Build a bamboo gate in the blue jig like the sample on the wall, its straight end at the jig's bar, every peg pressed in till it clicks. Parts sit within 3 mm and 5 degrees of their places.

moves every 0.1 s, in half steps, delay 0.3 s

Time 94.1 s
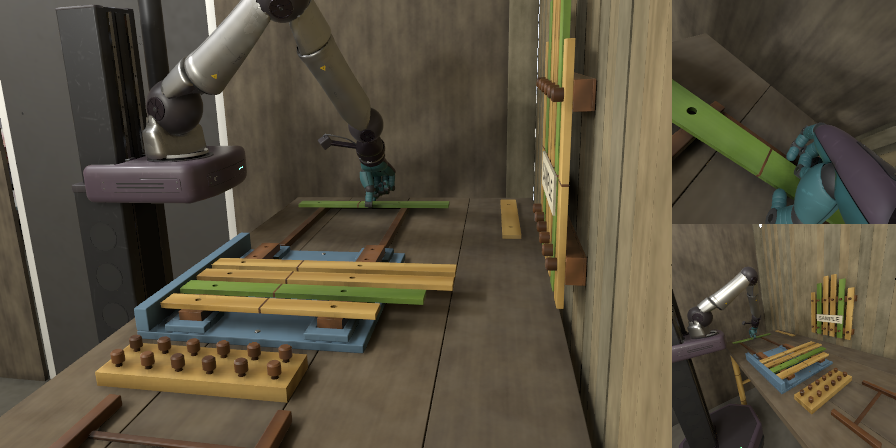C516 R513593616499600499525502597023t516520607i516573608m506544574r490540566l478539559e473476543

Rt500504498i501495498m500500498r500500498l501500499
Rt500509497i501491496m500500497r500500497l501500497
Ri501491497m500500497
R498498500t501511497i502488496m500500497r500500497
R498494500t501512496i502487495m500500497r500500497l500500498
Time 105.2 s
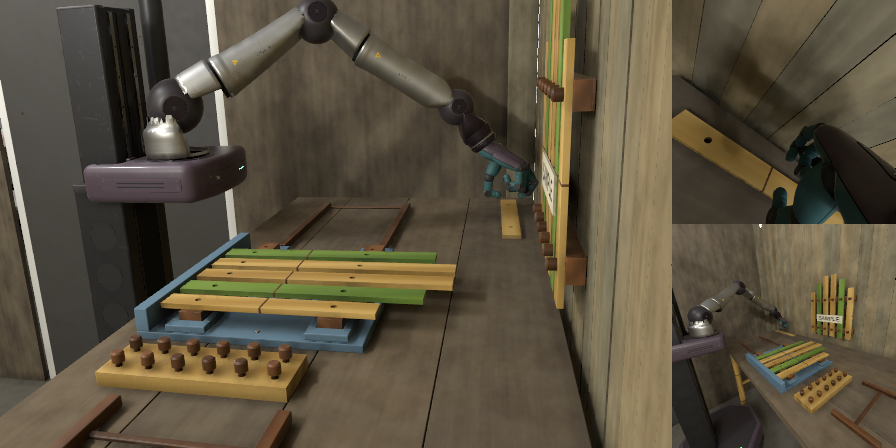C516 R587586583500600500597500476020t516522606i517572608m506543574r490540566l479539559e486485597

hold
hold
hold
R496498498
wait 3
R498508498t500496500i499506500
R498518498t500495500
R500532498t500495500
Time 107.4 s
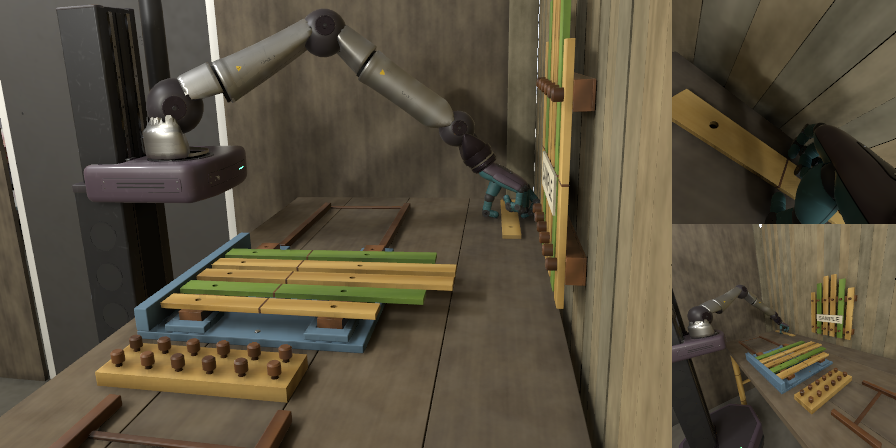C516 R587597583500600500597500476029t516517607i516577608m506543574r490540566l479539559e489492597

Ri501495500
Ri500495500
Rt500499499i500498499
Rt500504498i501495498m500500498r500501498l500500498
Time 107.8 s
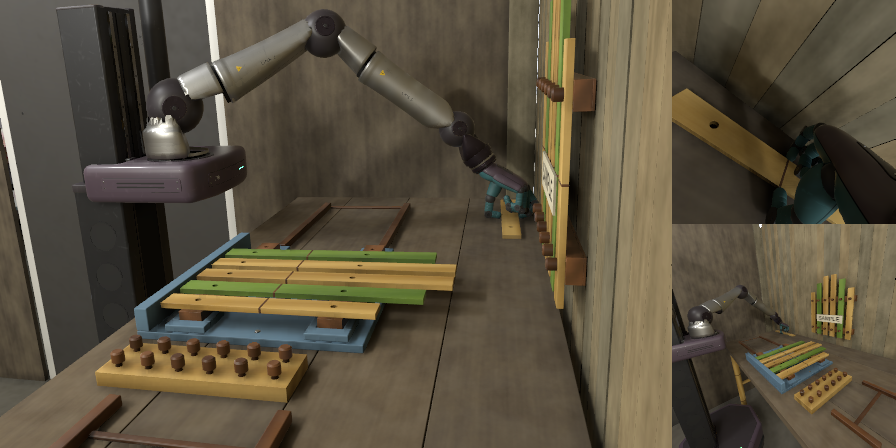C516 R587597583500600500597500476020t517522607i517571607m506543574r490540566l479539559e489492597

Rt500509497i501491496m500500497r500500497l501500497
Rt500511498m500500497
R498498498t501512497i502489496m500500497r500500497l501501497
Ri502488496m500500497r500500497
R498496498m500500497l500500498
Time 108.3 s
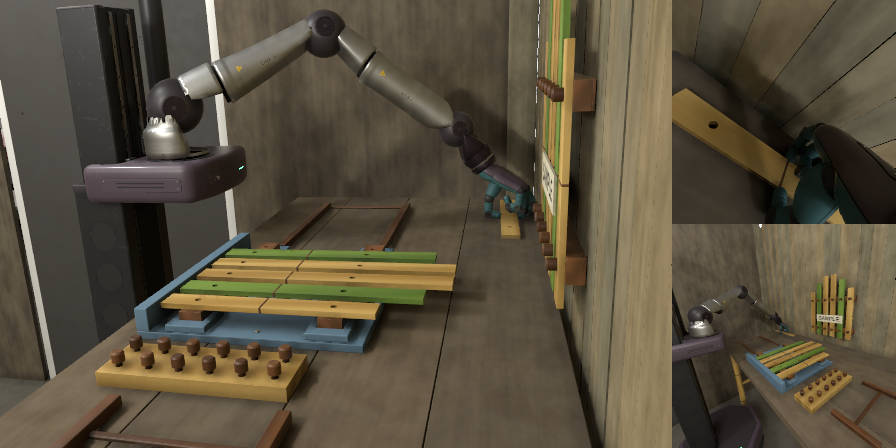C516 R587597583500600500597500476019t517522606i517569607m506543572r490541564l479539558e489492597

R498492498m500500497r500500497l500500498
R498486498
R498478498m500500497r500501497l500501498
R496468500
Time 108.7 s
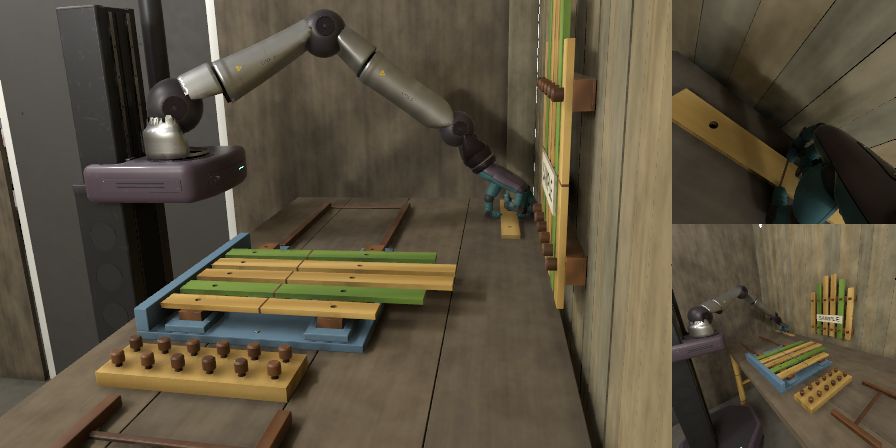C516 R587597583500600500597500476019t517523607i517569607m506543568r490540561l479540555e489492597

R496460500
R496448500m500501498r499501498l500501499
R494440497
R487436494500496500500
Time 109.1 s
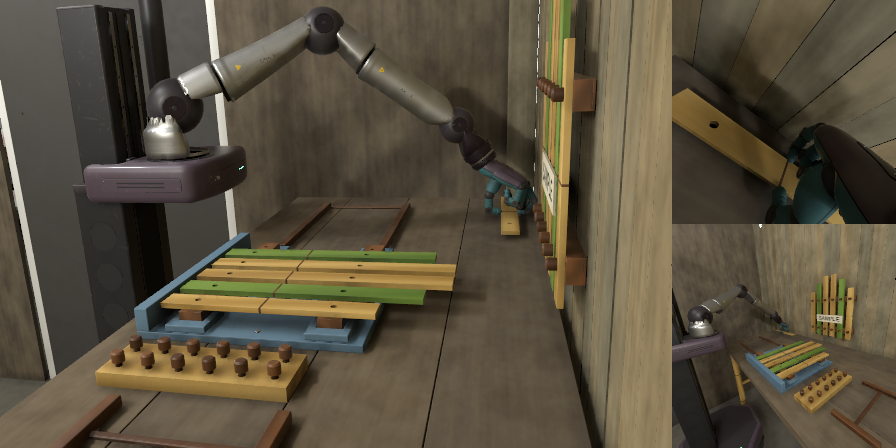C516 R587594583500600500597500476018t517523607i517569608m506543565r490541558l479540552e489490596

R477438489500492500500m500501499r500502499l500501499
R466452480500486500500
R457466473500482502500
R448482466500478502500
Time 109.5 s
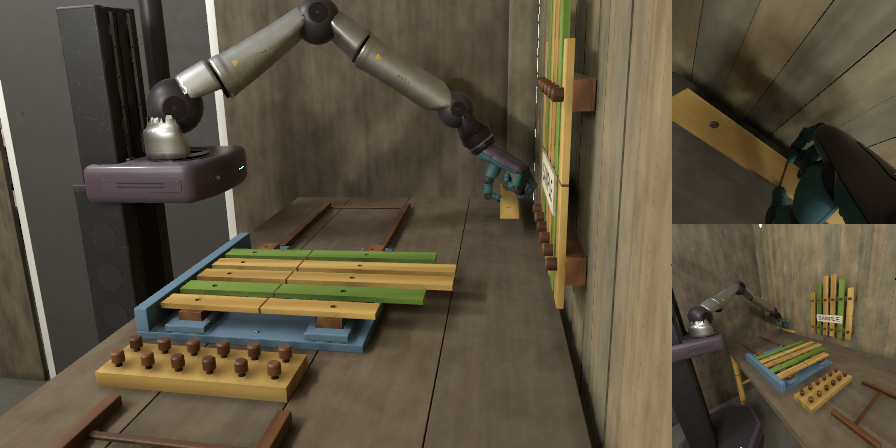C516 R587587583500600500597500476019t517523607i517569608m506544563r490542556l478541551e486484596

R442490463500474502500
R433496456502470502500
R423496451502466502500
R412496445502460504500
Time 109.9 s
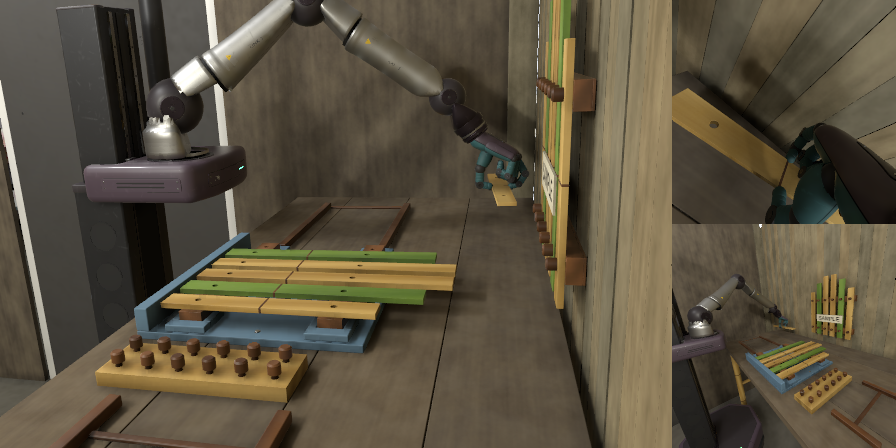C516 R581580579500600500599500484019t517523607i517569608m506545563r490543556l478542551e482475588

R402496440500456504500
R397496436500454504500
R393496433500452502500
R393496433502452502500
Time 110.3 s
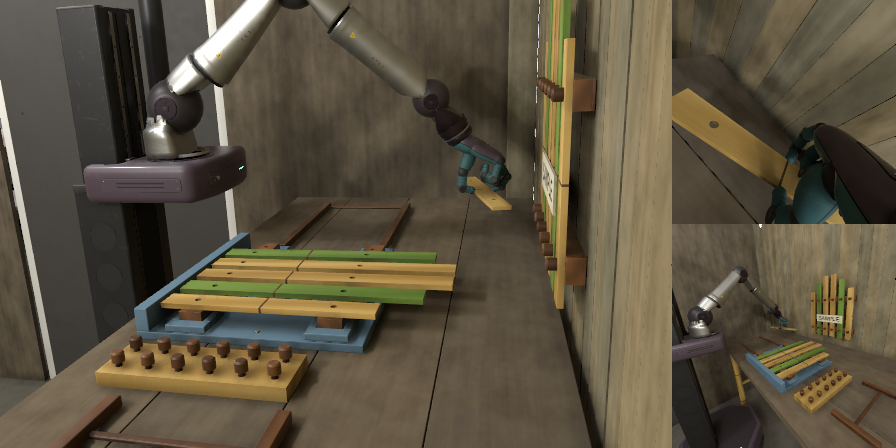C516 R568579571498600500600502504019t517523607i517569608m506545563r490543556l478542551e476468568

R391496433502452502500
R391496431500452504500
R391498431500452504500
R391500431500452504500
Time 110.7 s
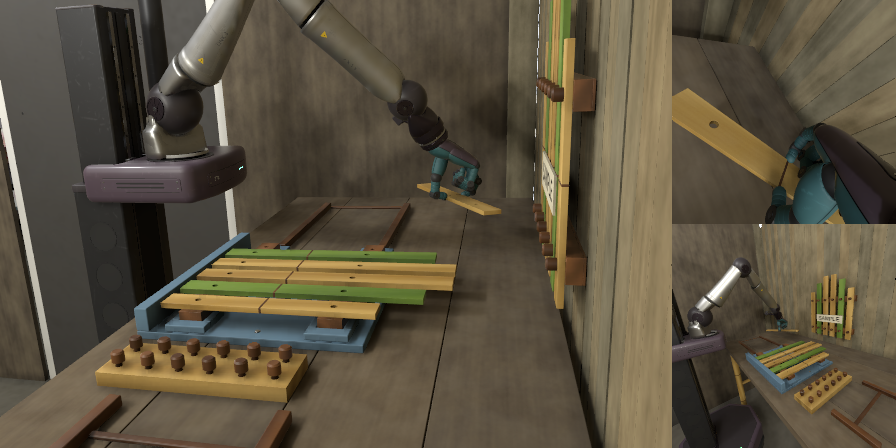C516 R553579561496600498596504527019t517523607i517569608m506545563r490543556l478542551e463466543

R389500431500452504500
R389500431500452504500e413518437
R389500433500452504500
R391500435500452504500
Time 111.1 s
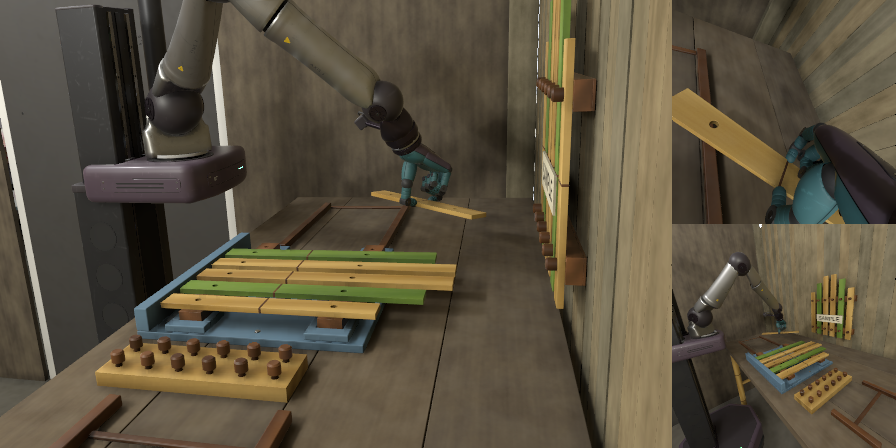C516 R535579550496600496585506553019t517523607i517569608m506545563r490543556l478542551e447468524

R391500435498452504500
R397500438498454504500
R404500441498458504500
R413502448498464504500
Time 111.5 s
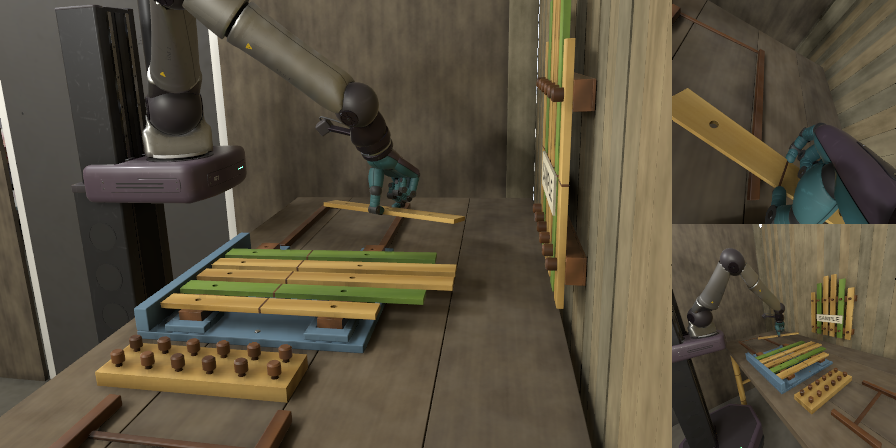C516 R515579537496600494564507576019t517523607i517569608m506545563r490543556l478542551e432471514

R423502453498468504500
R434500462500472504500
R445500467500476504500
R457502475500482502500
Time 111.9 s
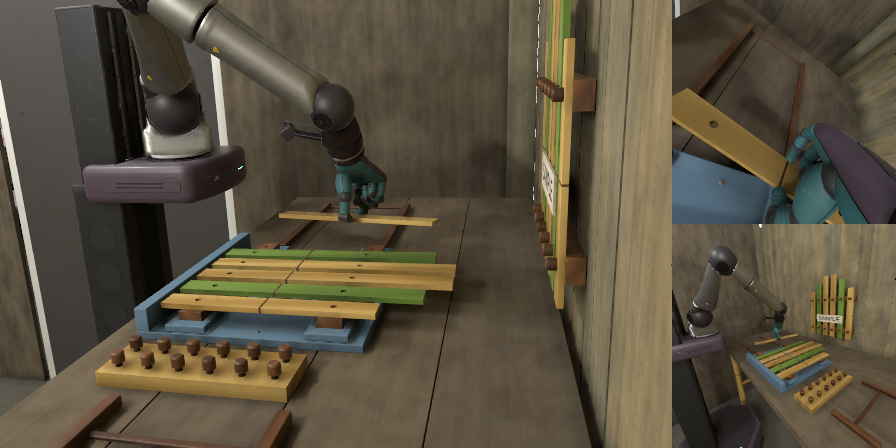C516 R499579526497600491543510590019t517523607i517569608m506545563r490543556l478542551e421472510

R464508480498486502500
R475516487498490502500
R485524494
R492522497
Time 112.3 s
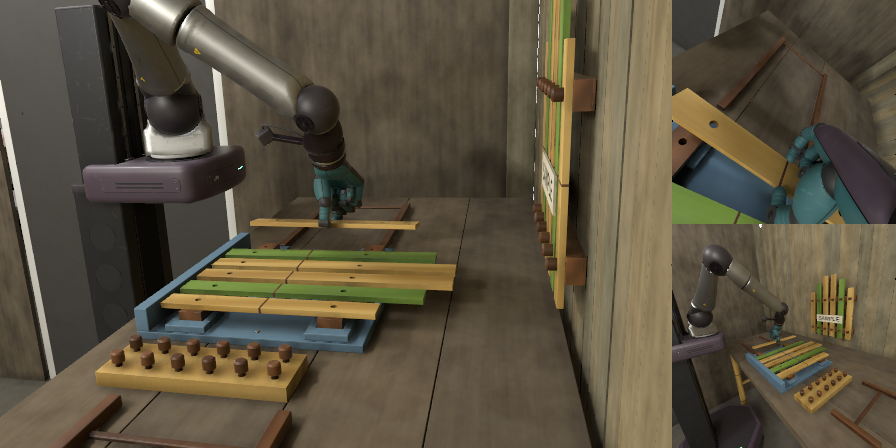C516 R489579520497599490530511595019t517523607i517569608m506545563r490543556l478542551e415473509

R496518500500498500500
Rt499512495
hold
hold
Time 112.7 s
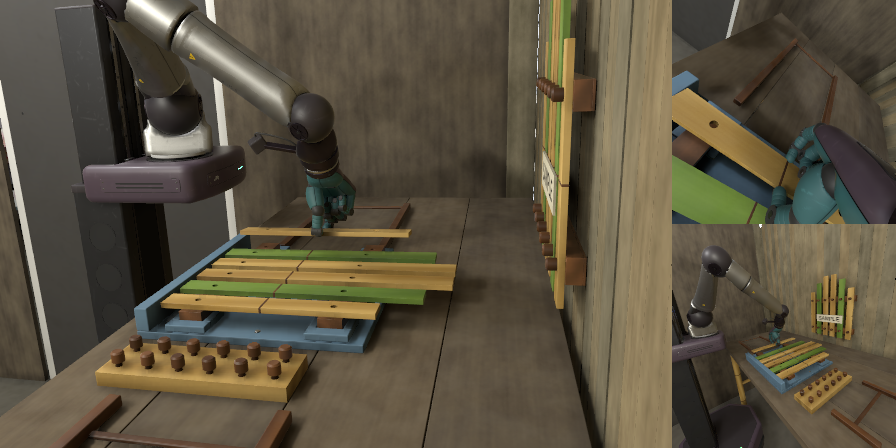C516 R486582518497599489525512596019t517523607i517569608m506545563r490543556l478542551e415475508

hold
hold
hold
R500498504
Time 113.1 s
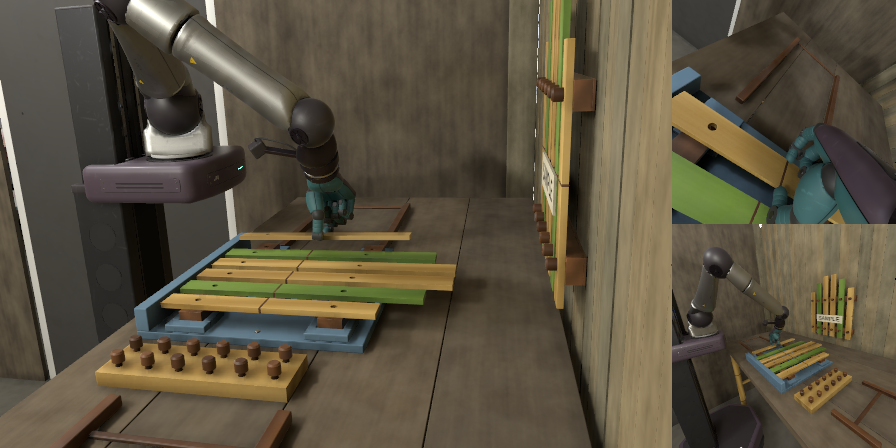C516 R486584518497599489525511596019t516523607i517569608m506545563r490543556l478542551e415476507

R499500506
hold
hold
R498498502
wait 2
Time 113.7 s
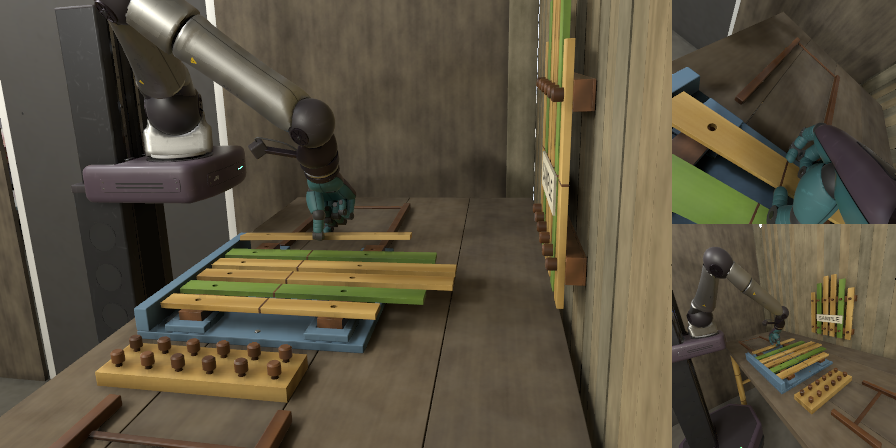C516 R486584519497599489525511596019t516523607i517569608m506545563r490543556l478542551e415476507

R494504503500502500500
R489510505502502502500t501511496
R489514505
R492516503
R496516502500502500500
R498514502
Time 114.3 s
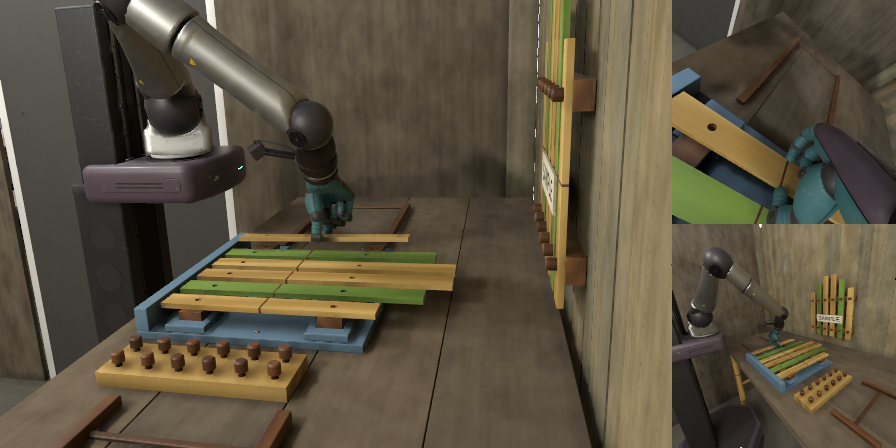C516 R485585519496599490525511596019t516523607i517569608m506545563r490543556l478542551e415476507

R498508502
hold
hold
Rt501509497i502490496
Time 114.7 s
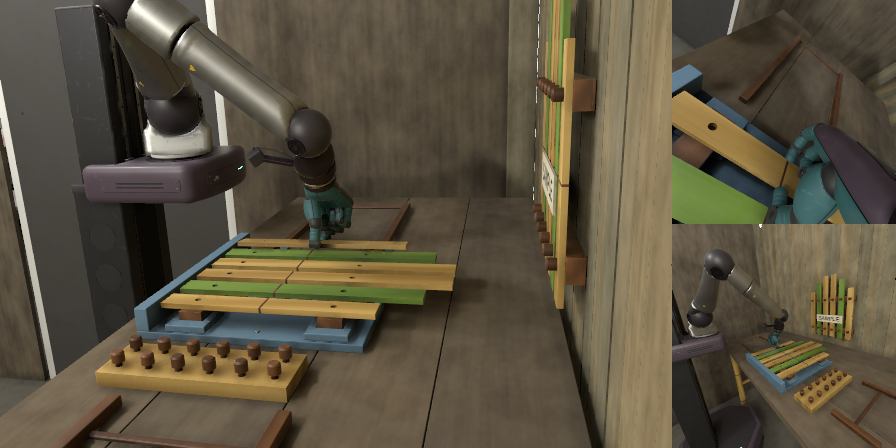C516 R484588519496599490526511596019t516523607i517569608m506545563r490543556l478542551e415478506

Rt500503499i500497499
Rt500499500i500501500
Rt500498500i500502500
hold
Rt500499500
hold
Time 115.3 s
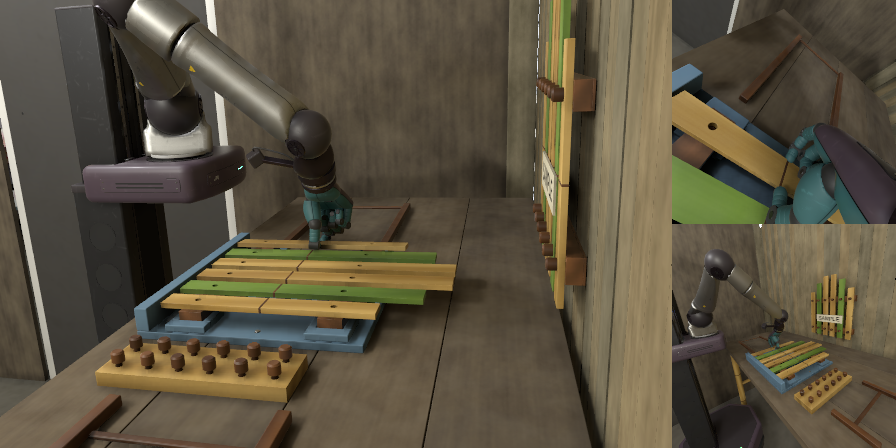C516 R484588519496599490526511596020t516523607i517570608m506545563r490543556l478542551e415478506

R500488502i499501500m500499505r500498504l500498503
R500476502t500501500m500498507l500499503
R498458502m500499508r500498507l501498506
R498446502m500500506r500500504l501499503
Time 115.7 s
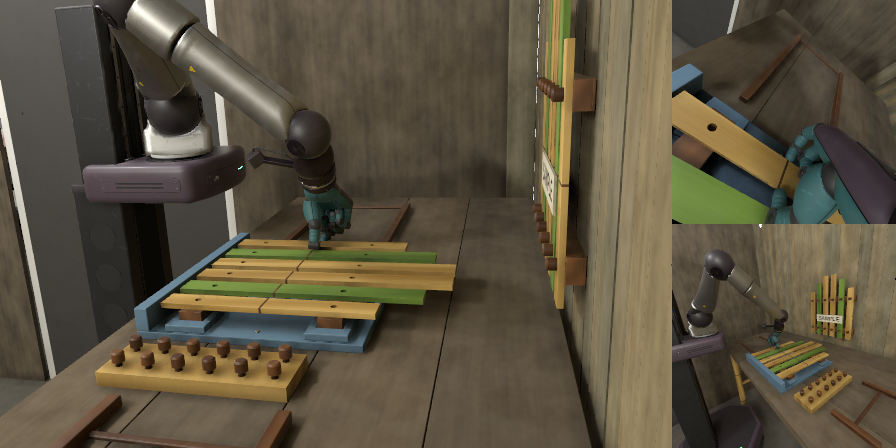C516 R484588519496599490526511596022t516521607i517571608m506545563r490543556l478542551e415478506

R498438502m500500505r500500502l501498504
R498440502r500500502l501499503
R500448502
R498462502r500500502l500500502
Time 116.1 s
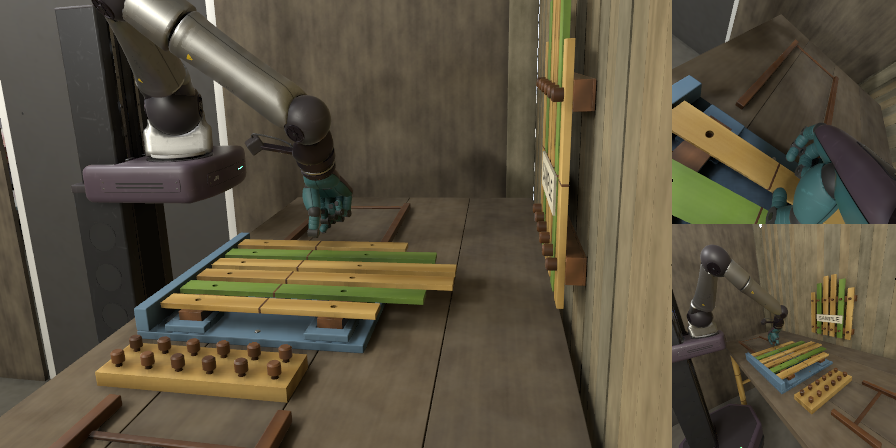C516 R484581519496599490526511596021t516522607i517572608m506544572r490541562l478540556e414474508

R498476500r500500502
hold
Rr500499501
R500498502
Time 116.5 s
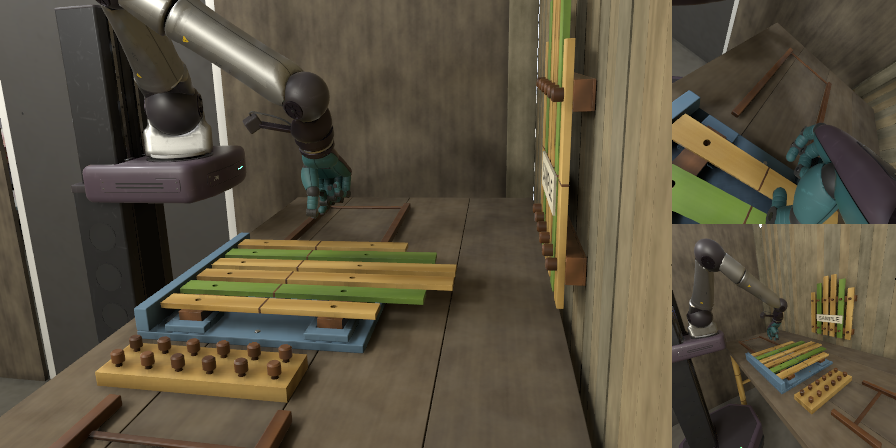C516 R484573519496599490526511596021t516522607i517572608m506543574r490541564l479539559e412470512

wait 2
B499497500
B496490500
B492480501
B488469501
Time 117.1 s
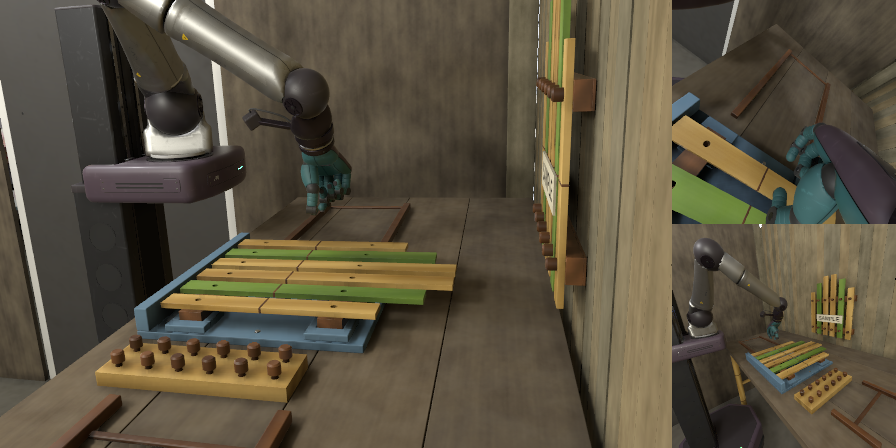C516 R484572519496599490526511596021t516522607i517572608m506543574r490540566l479539560e411469512

B485459501
B482452501
B480446501
B478442501
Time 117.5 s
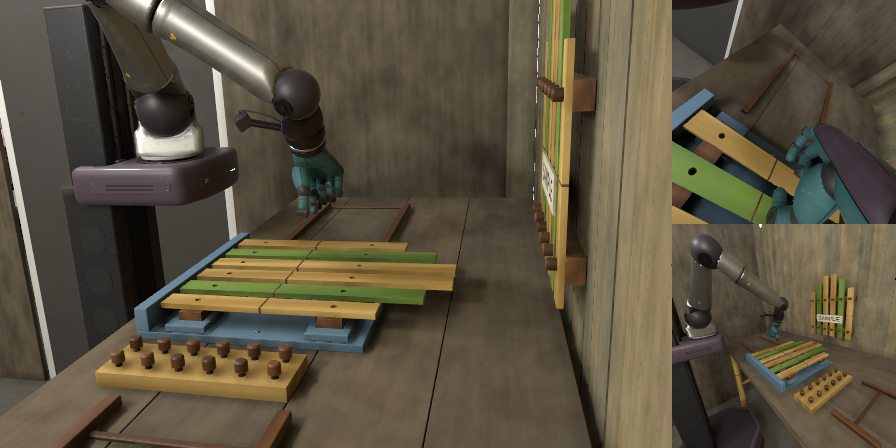C516 R481572515496599490526511596021t516522607i517572608m506543574r490540566l479539560e406469506

B477440501
B477440501
B478442501
B479445502
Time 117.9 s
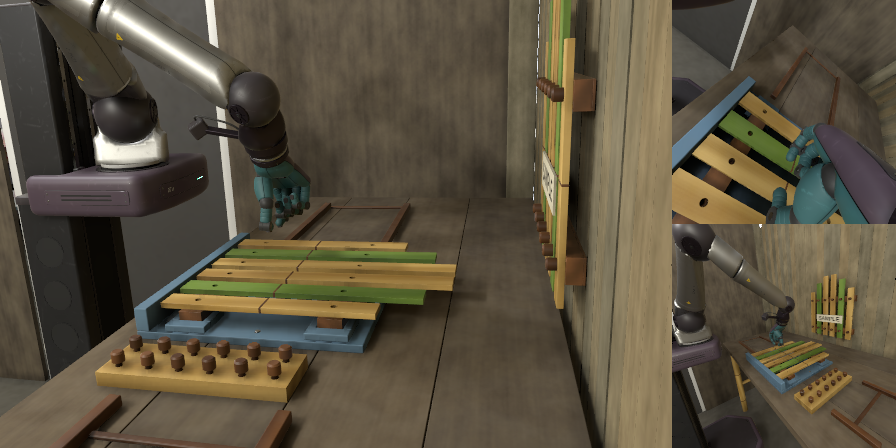C516 R465572493496599490526511596021t516522607i517572608m506543574r490540566l479539560e392469485

B481450502
B484457501
B487466500
B491476500
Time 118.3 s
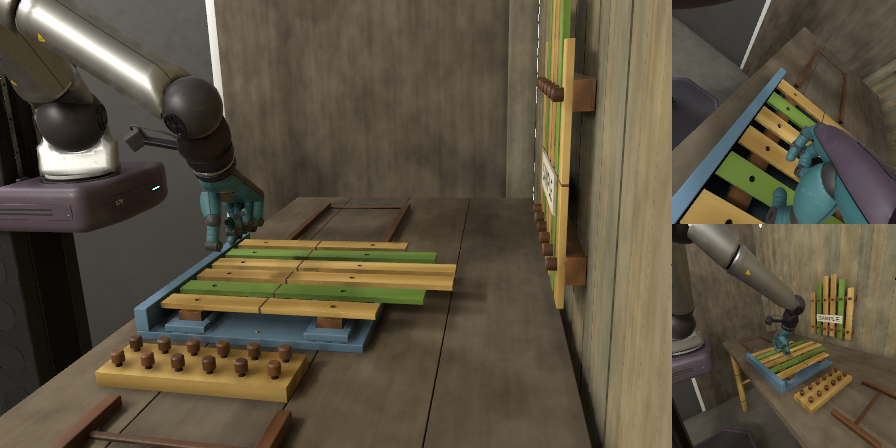C516 R449572470496599490525511596021t516522607i517572608m506543574r490540566l479539560e376469463

B495487500
hold
hold
hold
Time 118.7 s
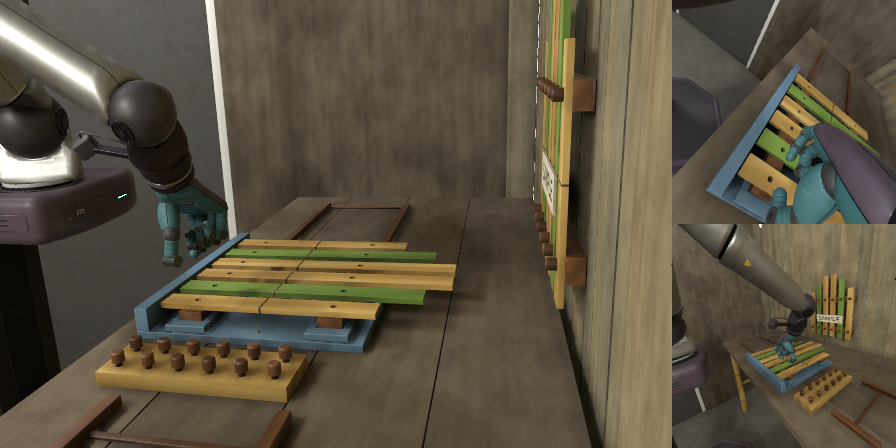C516 R439572457496599490525511596021t516522607i517572608m506543574r490540566l479539560e366469449

hold
hold
hold
hold
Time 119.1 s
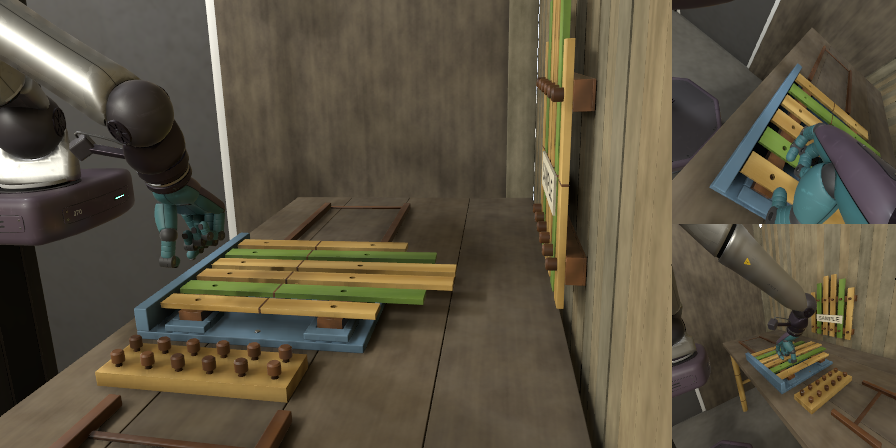C516 R439572457496599490525511596021t516522607i517572608m506543574r490540566l479539560e366469449

Ri500500501
Rt501496506i500506508m500500508
Rt502486515i501518516m499507527
Rt502474516i503528515m499533546
Rt499471509i506525507m500557541
Ri504511501m501556523
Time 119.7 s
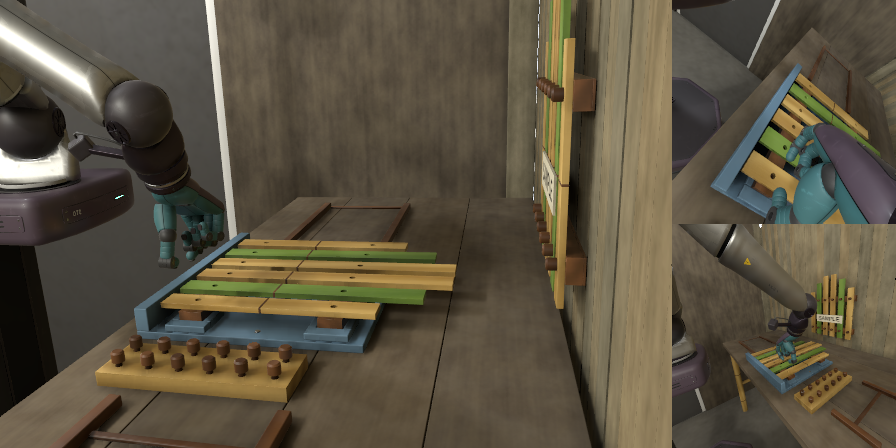C516 R438572456496599490525511596022t516521608i516574610m506543576r490540566l479539560e366469448

Rt497490499i504505499m501531504
Rm501513500
hold
hold
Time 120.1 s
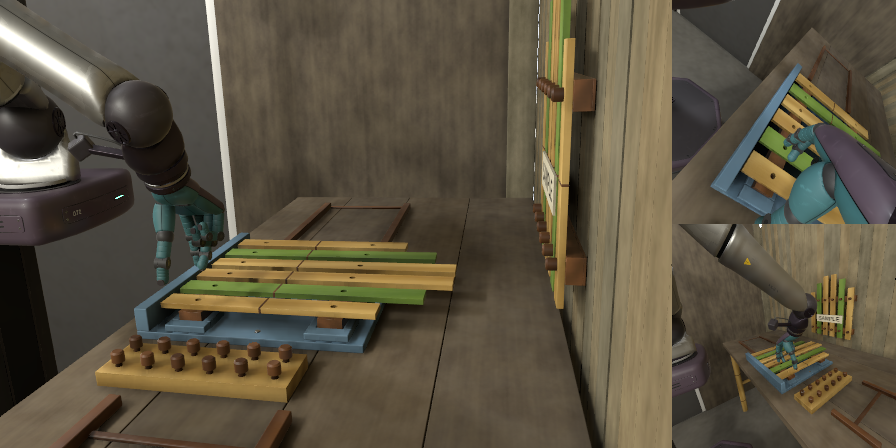C516 R438572456496599490525511596092t517491623i521603625m506593626r490540566l479539560e366469448

hold
hold
R502498498500506500500t500510502i500492502m500494500
R507498493500512500500t500517501i500484501m500488499
R514498485500522498500t500516501m500489500
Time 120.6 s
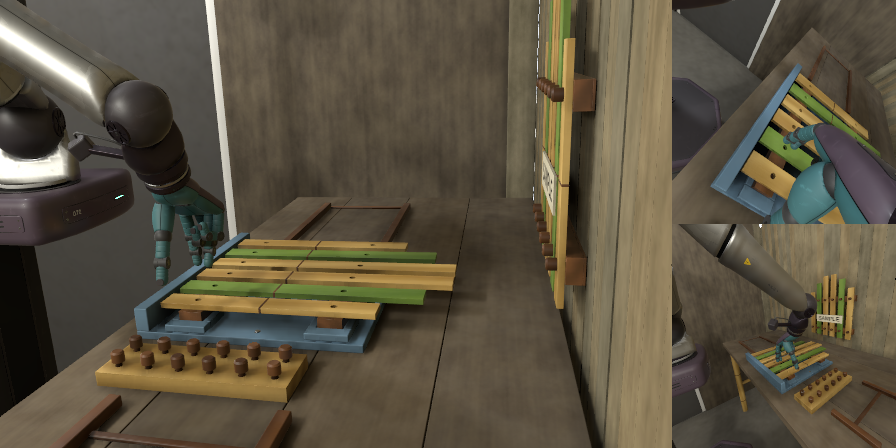C516 R438572456496599490525511596096t515488623i523606624m507606626r490540566l479539560e366469448

R518500480502532498500t500511500i500490500m500488500
R523500475502542498500t500513500i500489500m500488500
R530498469502552498500t500514500i500488500m500488500
R536498466502558498500t500513500i500489500m500488500
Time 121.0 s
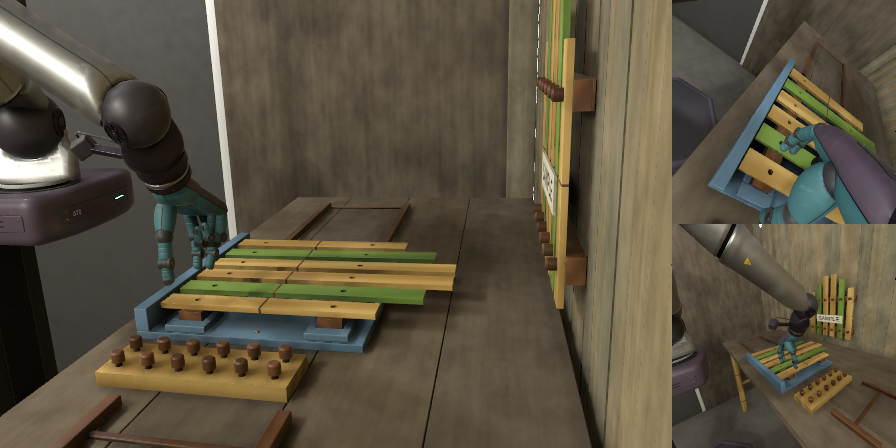C516 R440572455496599490531511594076t515503624i523591626m507596625r490540566l479539560e366469448

R539498460502564496500t500510500i500488500m500488500
R541498458502568496500t500509500i500488500m500488500
R541496458502570496500t500508500i500494500m500488500
R541498458500570496500t500503500i500495500m500495500
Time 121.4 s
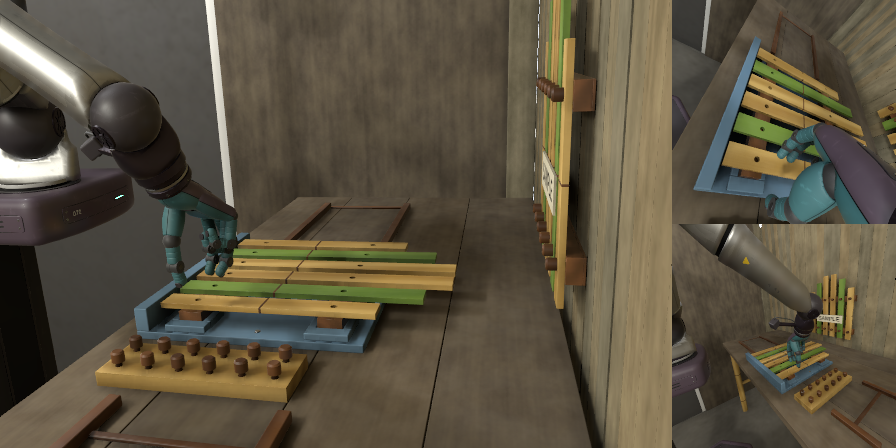C516 R445572449494600494560509580045t515519624i523577626m507580625r490540566l479539560e365469449

R541498458500568496500i500499500m500498500
R539498458500568496500t501505499i500495499m500498499
R541496458501568494500t500501500i500499500m500499500
R541496458499570494500t501508498i500495499m500496499r500500499l500500499
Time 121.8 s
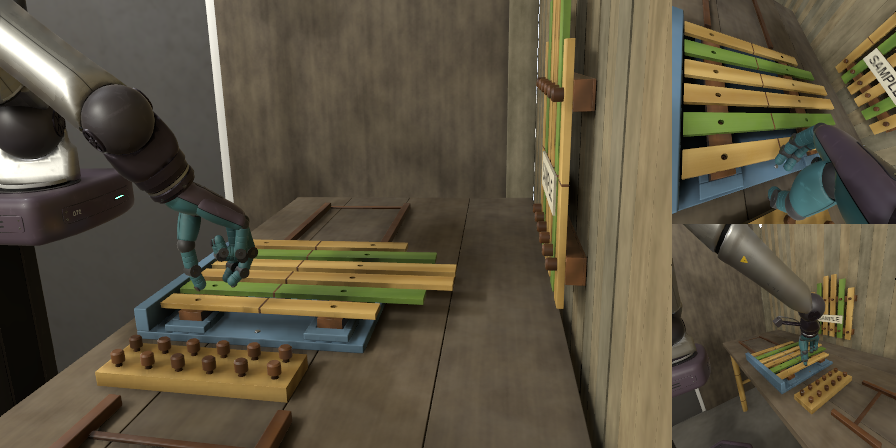C516 R452572442493600498586507550027t515526625i523568626m507568625r490540566l479539560e367467450

R541496458498570496500t500499500i500501500m500501500r500500501l501500500
R541498460498568496500m500499500
R541498458498568496500r500500501l500500501
R539498460496568496500
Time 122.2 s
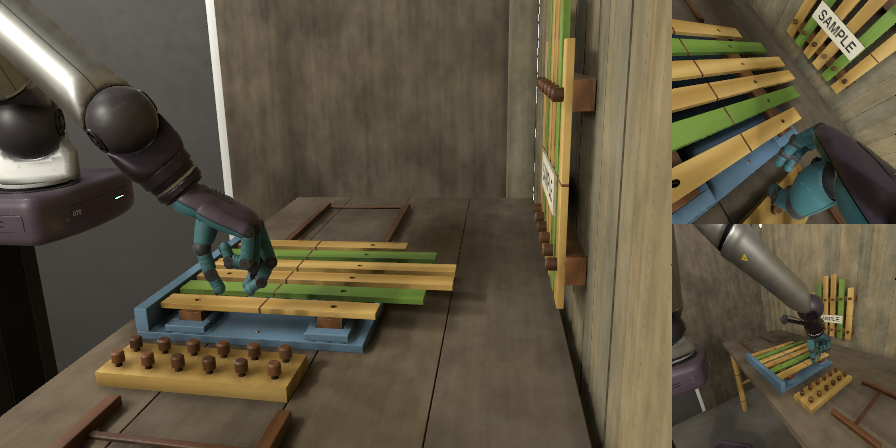C516 R459572436495600500598505517022t515529624i523565625m507567625r490540566l478539559e371464454

R539496460496566496500
R536496464496562498500
R532498467496556498500
R527504473496548498500
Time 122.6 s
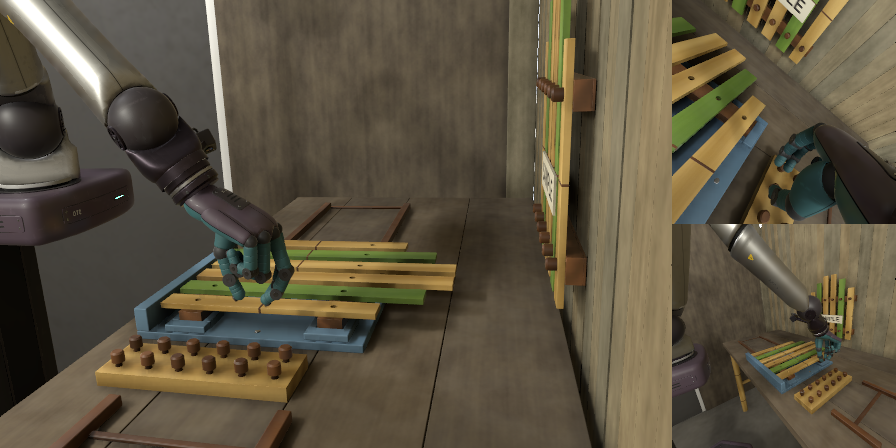C516 R467572428498600502596503472023t515528624i523566625m507566625r490540566l478539560e382460460

R523512476496538498500
R516526484498528498500
R511536489498518500500
R505544495498510500500
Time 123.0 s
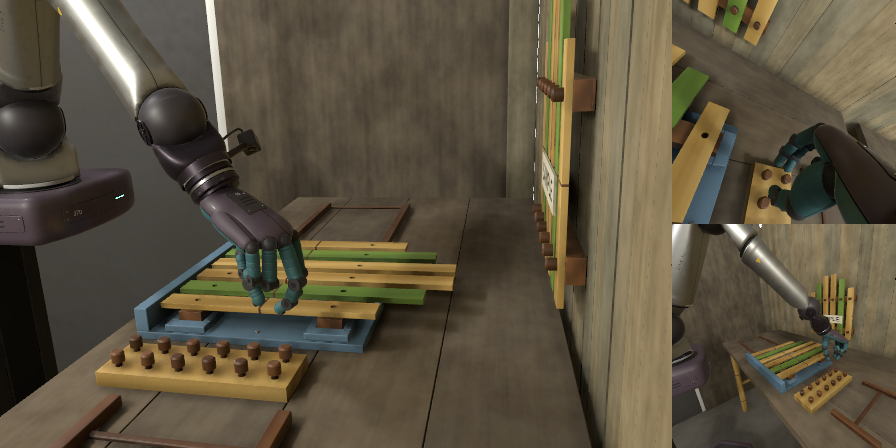C516 R472573422500600501583501444023t515528624i523566625m507566625r490540566l478539560e398457472

R502546498
R498544500
R498536502
R498526502
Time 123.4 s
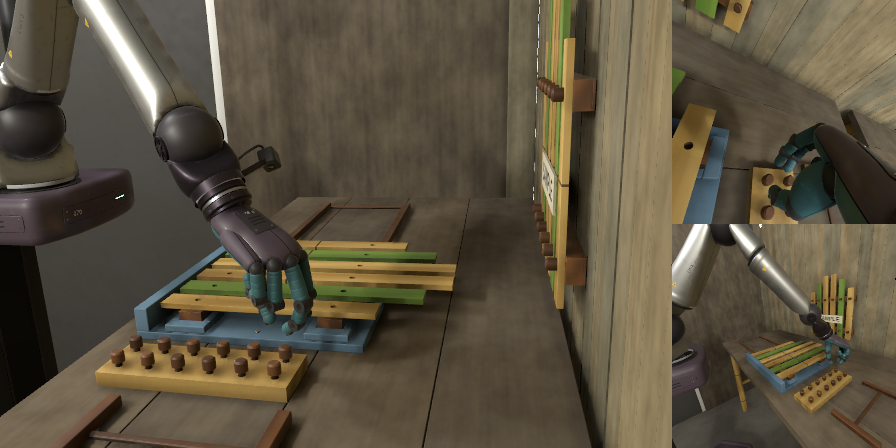C516 R474578420500600500576500436023t515528624i523566625m507566625r490540566l478539560e407460475

R498516502
R498510502
hold
R500500500
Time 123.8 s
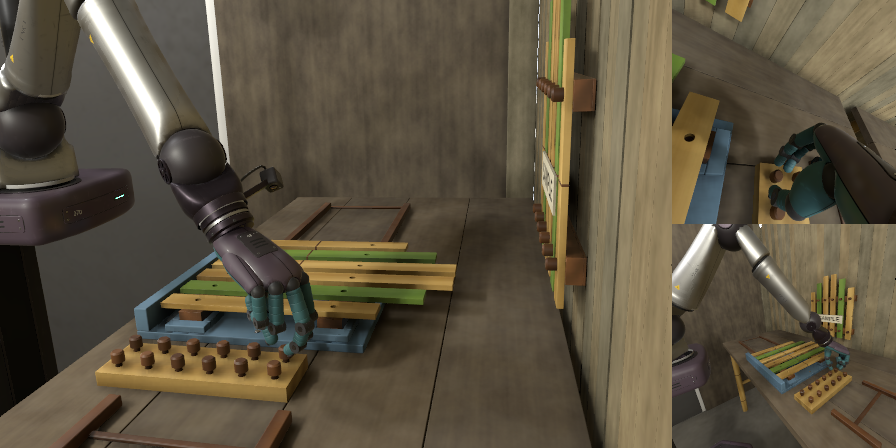C516 R474584420500600500576500435023t515528624i523566625m507566625r490540566l478539560e409464472

hold
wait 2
Rt500505500i500496500m500495500
hold
Ri500496500m500495500
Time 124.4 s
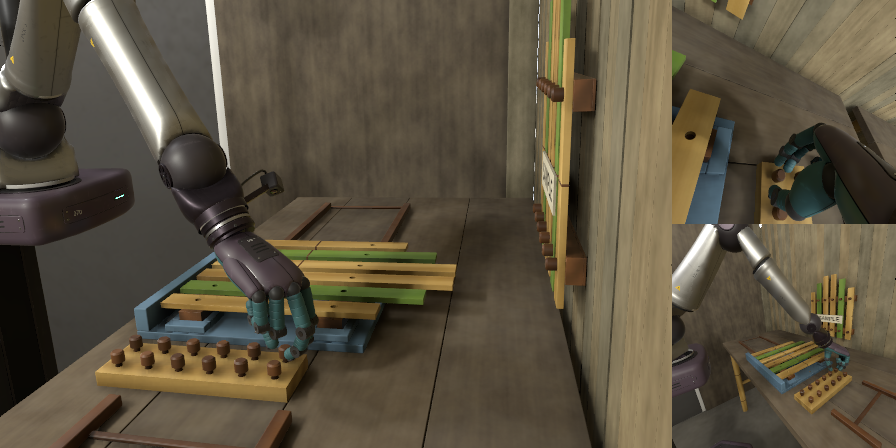C516 R475586420500600500576500435023t515528624i523566625m507566625r490540566l478539560e409465471

Rt500504500i500496500m500495500
Ri500496500m500495500
Rt500503500i500495500m500495500
Rt500499500i500495500m500501500
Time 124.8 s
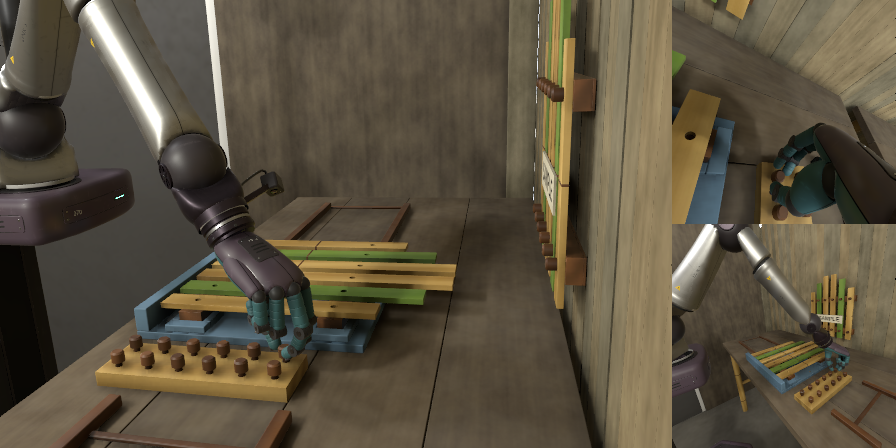C516 R475586420500600500576500435014t515533624i523562625m507561625r490540566l478539560e409465471

Rt500502499i500499499m500498499
Rt500508498i500498499m499496498r500500498l501500499
Rt501511497m499495498r500500497l501500497
R498496500i499497499
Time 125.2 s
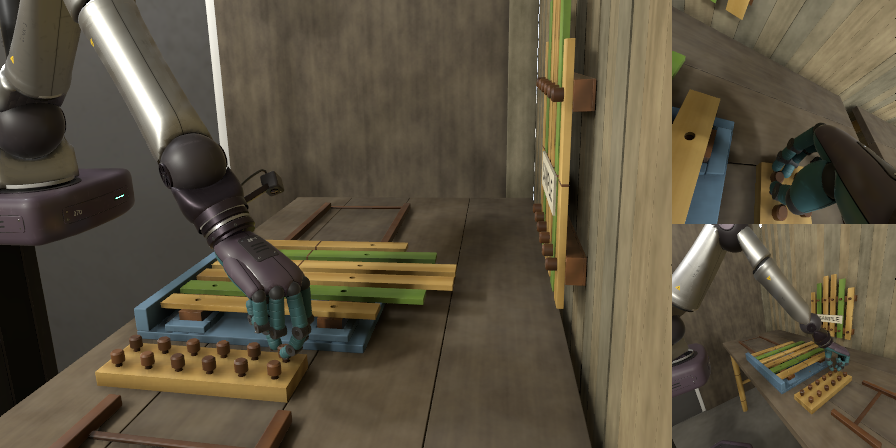C516 R475586420500600500576500435010t515533625i524558626m507558626r490540566l478539560e409465471

R498490500i499496498m500495498r500500497l501500497
R498486500i499495498r500500497l501501497
R498482502r500500497
R498480502t500508498r500500497l500500498
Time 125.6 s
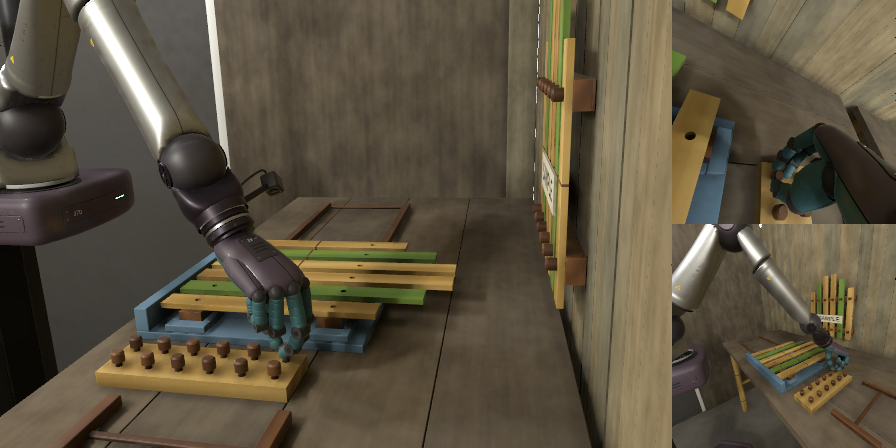C516 R475586420500600500576500435008t516535624i524559625m506557625r490540564l479539557e409465471

R498476502r500500497l500500498
R498468500
R500458500
R498446502r500501498l500501498
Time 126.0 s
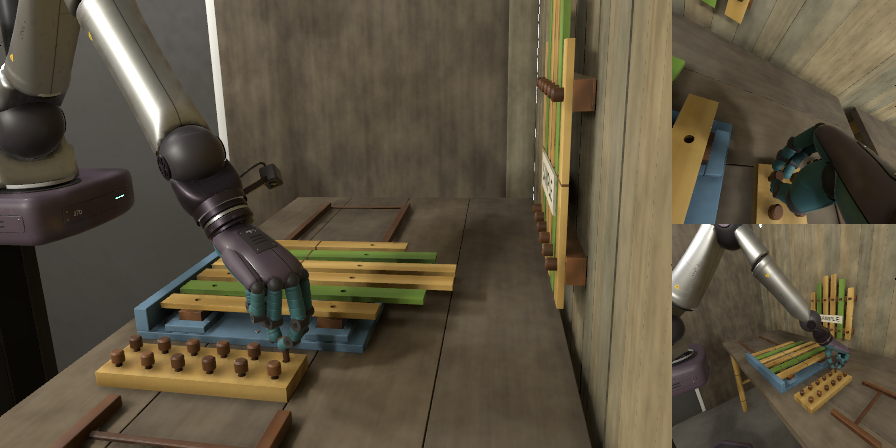C516 R474583420500600500576500435008t516535624i524558625m506557625r490540560l479539554e409463472

R495436505t500502499m500499500l500501499
R486436515t500502499i500499500m500499500l500501499
R475444527t499498502i501500502m500498502r500500509l500499508
R461462544500498500500
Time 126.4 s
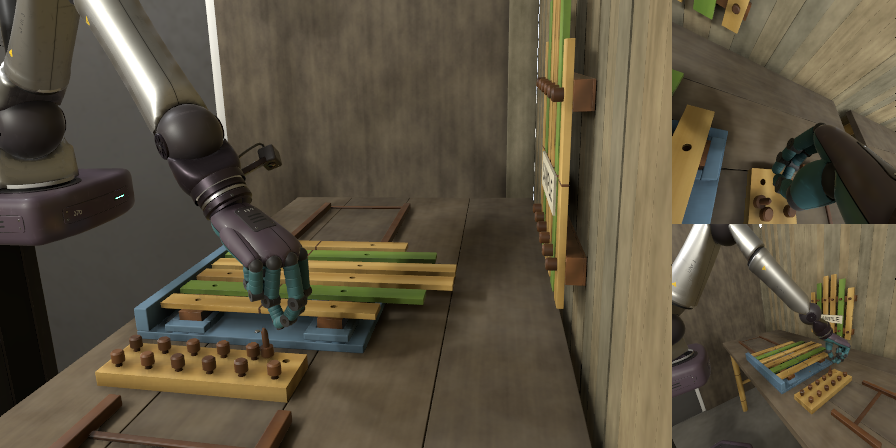C516 R475576420501600500576499435000t516542622i523554624m506553623r490540558l479540552e407460476

R449478556i500498501m500498501
R435492571500496500500t500503501i500496500
R428496580t500503499i499497499m500498499r499500500
R444498562500496502500t501509497i499495498m500495498r500500497l500500498
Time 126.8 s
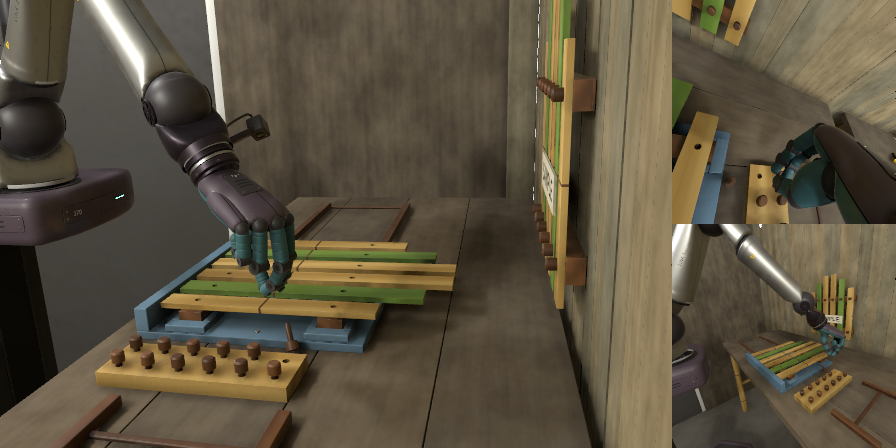C516 R470567425501600500576499435000t515540624i524555626m506551625r491540565l479539559e402454482

Rt501511496i498494498m500494497r500500497l501500497
Rt500504499i500498500m500498499r500500497
Rt500503499r500500497l501500497
R498500502r500500497
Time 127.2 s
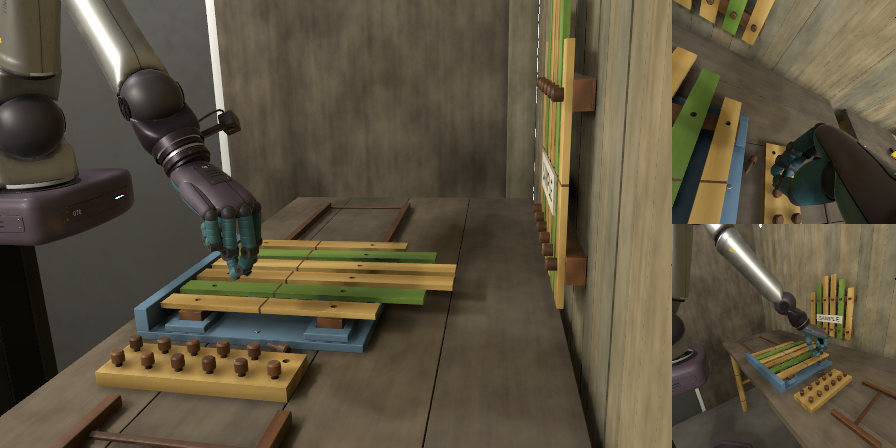C516 R461567436501600499577499436000t515542624i524551625m506551625r490540566l479539559e393448487

Rr500501498
Rl500501499
R498506498500496498500
R498514496500492498500
R497528494499484494500
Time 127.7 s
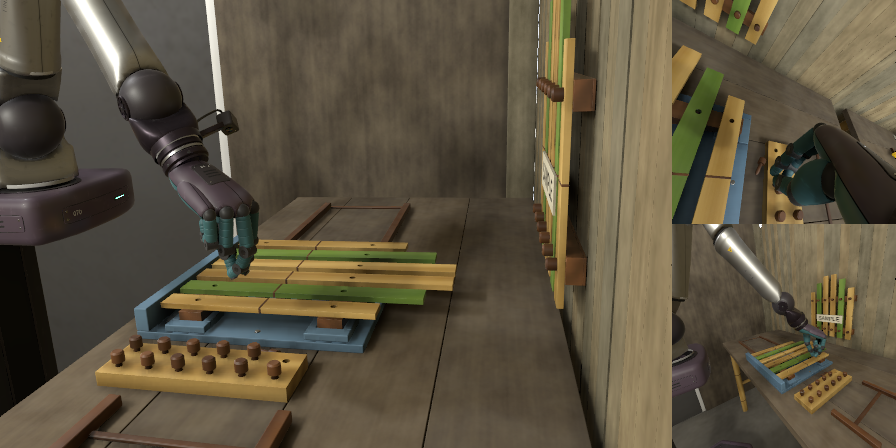C516 R460567437500600500578500437000t515542624i524551626m506550625r490540561l479539555e393447488

R499538494499478492500
R499544492499474490500
R499544490499474490500
R499544490499472490500
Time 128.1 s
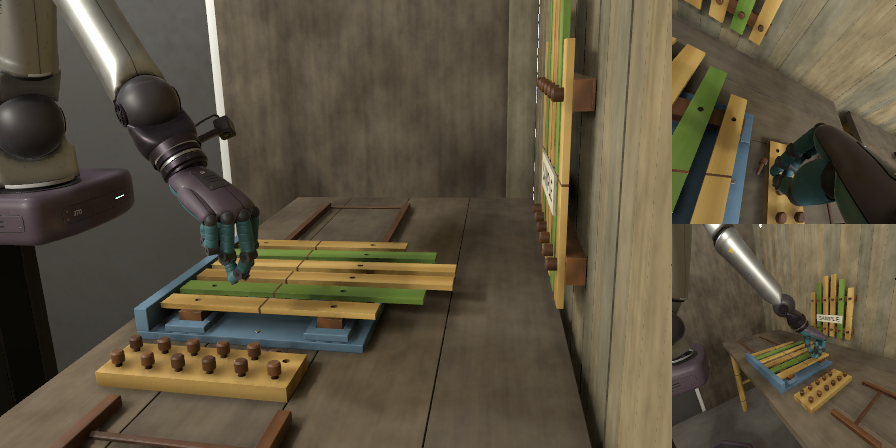C516 R460569437501600499580499440000t515542624i524551626m506550625r490541561l479540555e391448483

R499544490501472490500
R499540492501476490500
R501534492501482492500
R500530496501490494500
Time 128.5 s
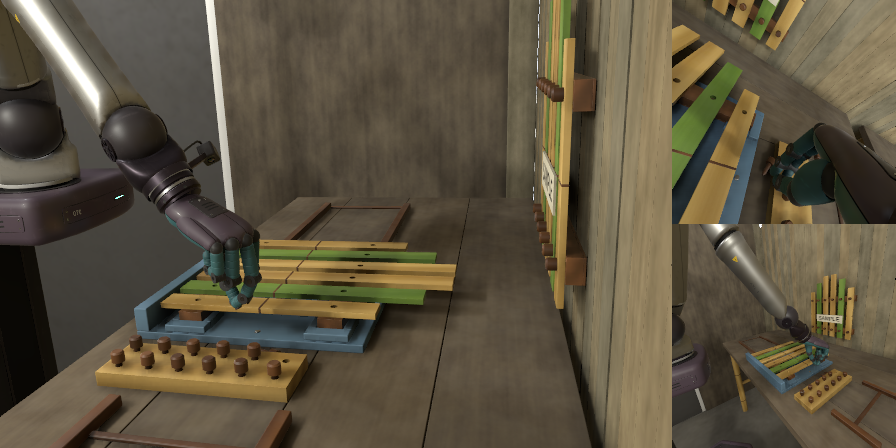C516 R460577435506600499588495453000t515542624i524551626m506550625r490541561l479540555e382456465

R500528500
R500528502500498498500
R498528502
R498528500
